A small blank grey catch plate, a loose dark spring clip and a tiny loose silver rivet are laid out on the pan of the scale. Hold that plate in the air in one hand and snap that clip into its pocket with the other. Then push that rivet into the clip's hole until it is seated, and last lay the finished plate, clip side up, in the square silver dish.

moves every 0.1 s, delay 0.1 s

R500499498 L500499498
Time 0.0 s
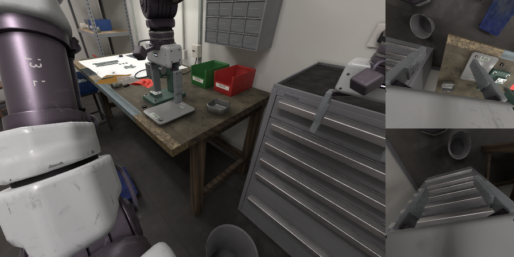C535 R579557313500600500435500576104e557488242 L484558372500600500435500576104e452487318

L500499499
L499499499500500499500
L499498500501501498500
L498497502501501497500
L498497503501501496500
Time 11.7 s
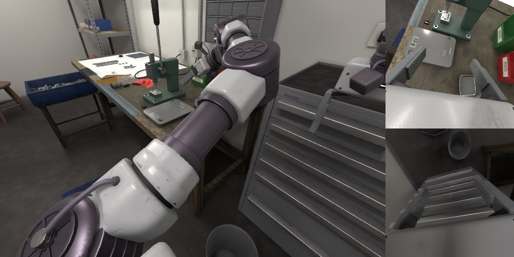C535 R579557313500600500435500576104e557488242 L503567433449566556574500567104e530527328

R486515512503499505460 L494499502500501499460
R474528523504499509460 L490501506499501498460
R464538532506499512460 L488503509498501498460
R457541537507500515462 L487506511498501498460
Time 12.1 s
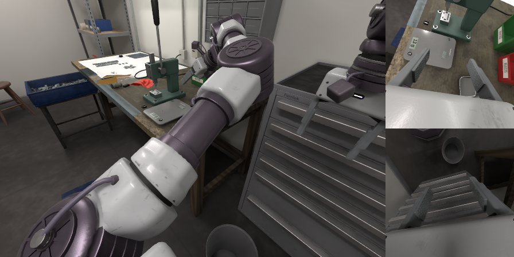C535 R570567322489599505434489575076e562494247 L500567435452568555575500566078e526526331

R452539538507501517500 L487509510498502498460
R449535537507502519500 L489511508498502498460
R444533537508504522500 L489513507498501498462
R440527537508507524500 L490516506498501498500
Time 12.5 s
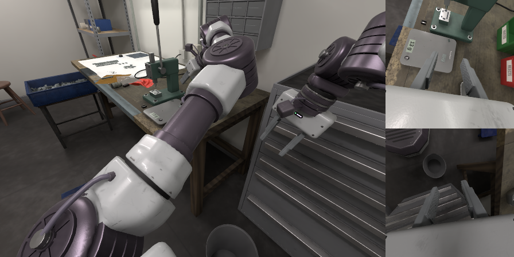C535 R549582338465592514442466574047e571508256 L496572440455571554576500565042e521527336

R438521537507510527500 L491517506
R438513537506513530500 L493517505499501499500
R441506538504515533500 L493517504499501499500
R450498536502517533500 L493517504499501499500
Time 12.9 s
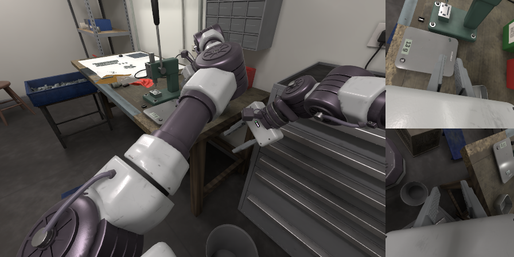C535 R525589354435571529473444578047e578528264 L492580442456573553577500564022e518530339

R459494535501519534500 L493518504499500499500
R471490533499520533500 L494518503499500499500
R482489533497520533500 L494518502499501499500
R493490531495520532500 L494518503499501499500
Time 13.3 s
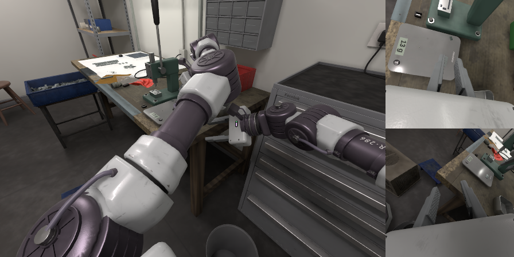C535 R512586368421538547521444580047e582550268 L490588445458574552577500563022e516534342

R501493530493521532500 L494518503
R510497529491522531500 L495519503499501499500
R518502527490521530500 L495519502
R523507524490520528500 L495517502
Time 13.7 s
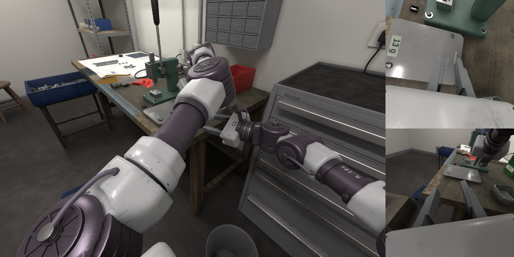C535 R516585380427511567562471573047e582569268 L488596447459576551578500563022e513538345

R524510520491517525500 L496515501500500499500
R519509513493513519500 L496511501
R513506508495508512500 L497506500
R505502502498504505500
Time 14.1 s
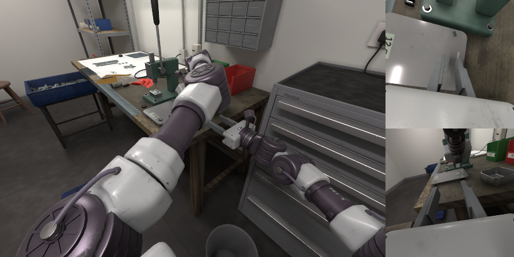C536 R523589387439501579579499561047e580581266 L486601448460576551578500563022e512542346

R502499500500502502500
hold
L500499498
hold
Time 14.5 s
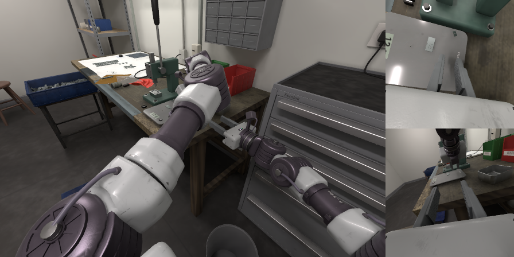C535 R524589387440500580580500560047e579582266 L486601448460576551578499563022e512542346

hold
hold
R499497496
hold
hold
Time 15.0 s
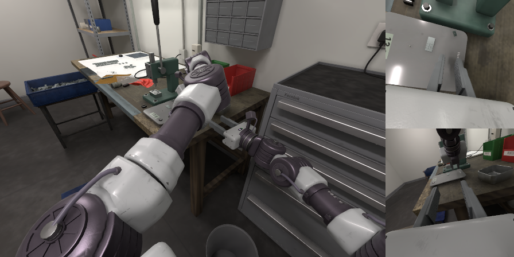C535 R524589387440500580580500560047e580582266 L486601448460576551578499563022e512542346

hold
L491496498498501499500
L481493498497501498500
L467495498496501496500
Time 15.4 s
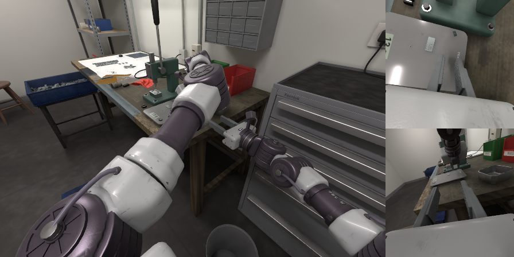C535 R524589387440500580580500560047e580582266 L484600448460577550578500562022e509540348

L460499498495501496500
L465503498495501496500
L478505499
L490503498499501499500
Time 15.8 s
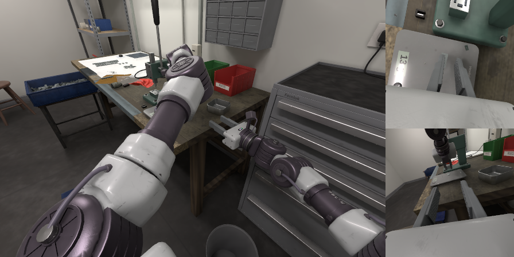C535 R524589387440500580580500560047e580582266 L471601448465582545579500561022e499538351

hold
hold
hold
hold
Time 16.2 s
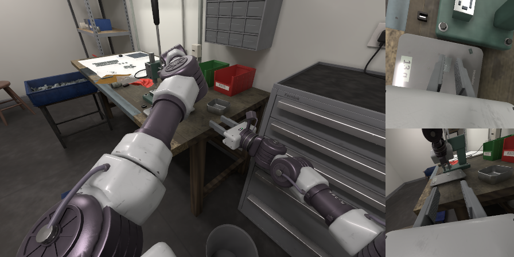C535 R524589387440500580580500560047e580582266 L469602448466583545580500561022e498538352

L500505498
L500511498
L500514498500499500500
L501512498
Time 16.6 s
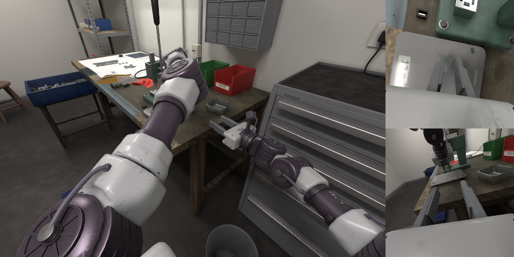C535 R524589387440500580580500560047e580582266 L469605448466583545579500561022e498540352

L500508497
L500505497
L500502497
L500501498
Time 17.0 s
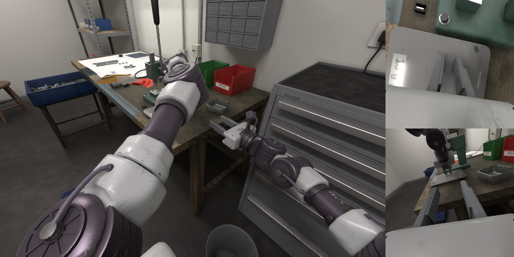C535 R524589387440500580580500560047e580582266 L470609448465583545579500561022e499543352

hold
hold
L500500498
hold
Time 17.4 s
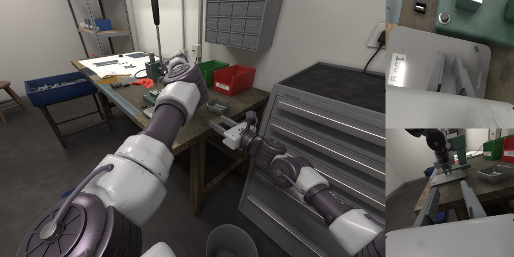C535 R524589387440500580580500560047e580582266 L470609448465583545579500561022e499543352

hold
L500501498500500500490
L500501498500500500490
L500501498500500500490
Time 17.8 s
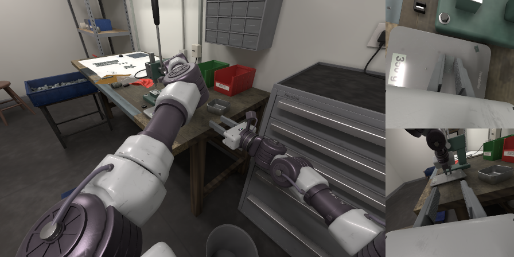C535 R524589387440500580580500560047e580582266 L470609448465583545579500561019e499543352

L499500498500500500483
hold
hold
hold
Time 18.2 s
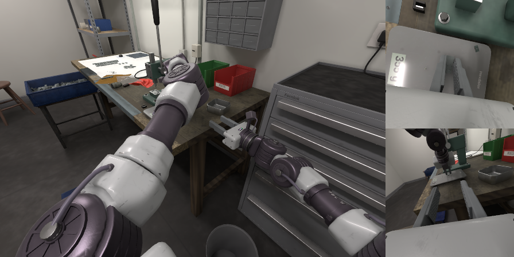C535 R524589387440500580580500560047e580582266 L470609448465583545579500561016e499543352

hold
hold
hold
L499496498
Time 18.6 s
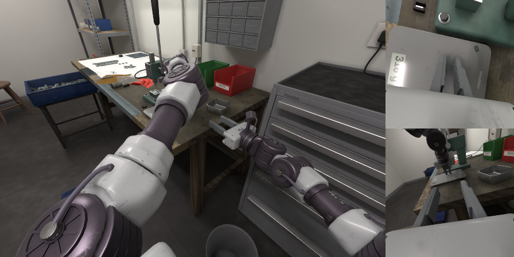C535 R524589387440500580580500560047e580582266 L470609448465583545579500561016e499543352

L500493497500501500500
L505487493500504500500
L513482486500509500500
L525475474500518500500
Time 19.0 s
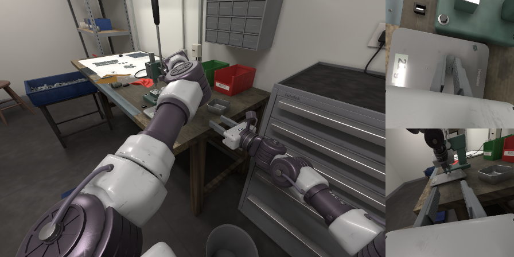C536 R524589386440500580580500560047e580582266 L472605446468583546583500556016e504540350

L535470464500526500500
L542467457500531500500
L545469454500533500500
L547473452500535500500
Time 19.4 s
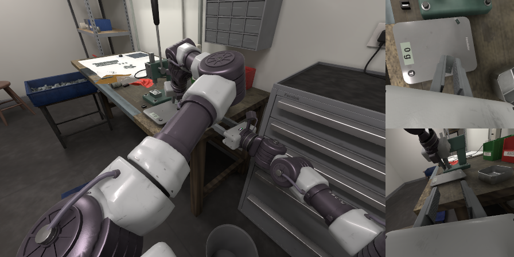C535 R524589387440500580580500560047e580582266 L487593431489582556598500519016e523531336

L549475450499536500500
L550479448499537500500e510465471
L550484447499537500500e500453470
L550490446499537500500e491449470
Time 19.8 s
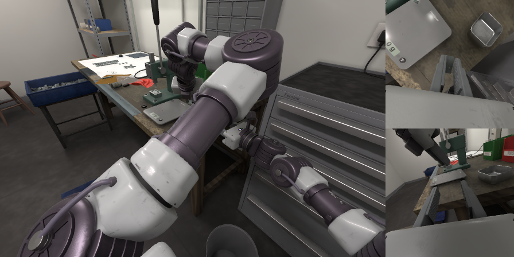C535 R524589387440500580580500560047e580582266 L507585411517582555595500470016e529518323

L550494444499538500500e487455474
L548498446499536500500e484463479
L543501451499533500500e484472484
L531504464499524500500e487482492
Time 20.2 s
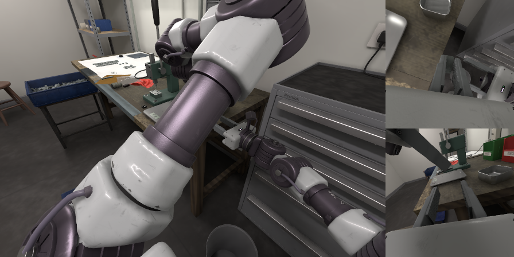C535 R524589387440500580580500560047e580582266 L524584392538582543574501432016e526505315

L518507478499515500500e489490499
L508509490e493497504
L502509496
L500507499
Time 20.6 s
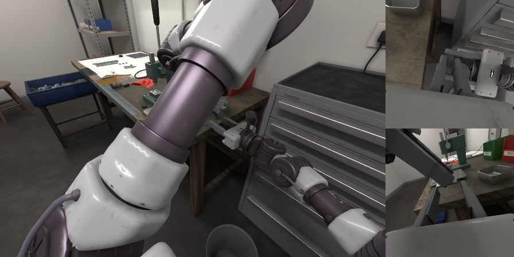C535 R524589387440500580580500560047e580582266 L530587384545582534560500420016e521499313

L500505499
hold
hold
hold
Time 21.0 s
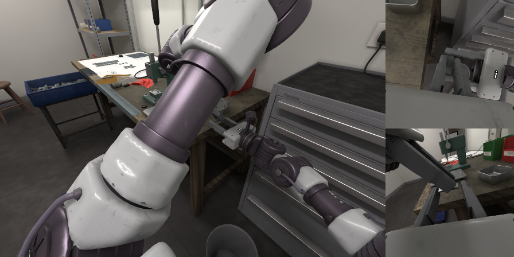C535 R524589387440500580580500560047e580582266 L530589385545582534560500420016e522500313

R500499498500500500460
R500499498500500500460
R500499499500500500460
R500498499500500500460
hold
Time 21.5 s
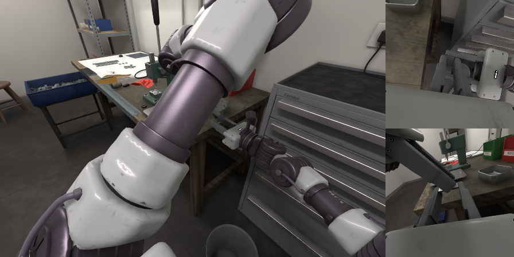C535 R524589387440500580580500560037e580582266 L530589385545582534560500420016e522500313

hold
hold
hold
hold
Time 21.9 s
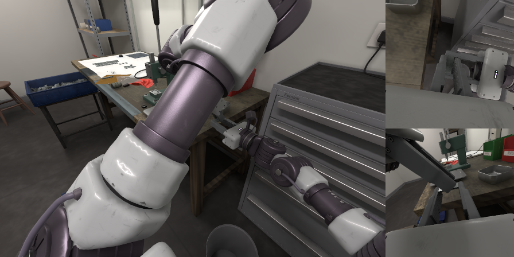C535 R524589387440500580580500560036e580582266 L530588385545582534560500420016e522500313

hold
L499500498500500500510
L499500498500500500506
hold
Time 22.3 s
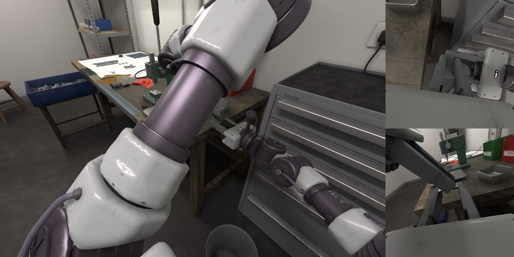C535 R524589387440500580580500560036e580582266 L530589384545582534560500420022e522500313

R499499498
L500497499
L500494499
L498491502
L494490509502499499500
